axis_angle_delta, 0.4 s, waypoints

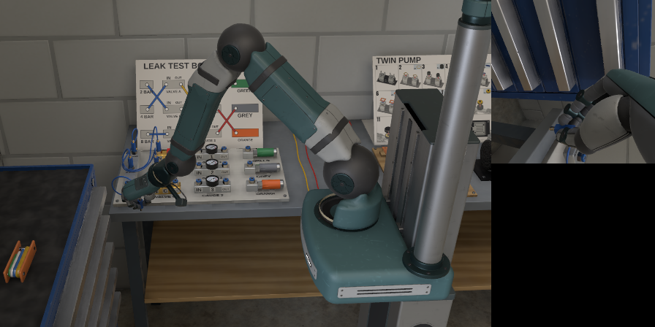R 546 -302 871, 5 -56 -83, 99 12 -2, 5, tips 15 35 124, 24 53 125, 7 56 125. Base. Camera 345 1038 1797, -5 -85 -52, -100 6 0

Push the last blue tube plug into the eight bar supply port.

position: 1.5 -3.6 8.6; rotation: 0.31 -0.14 -0.94 3.8; gripper: 0.0; thumb: -0.1 1.2 -0.4; index: 0.0 -0.3 -0.1; middle: -0.1 -0.8 -0.4
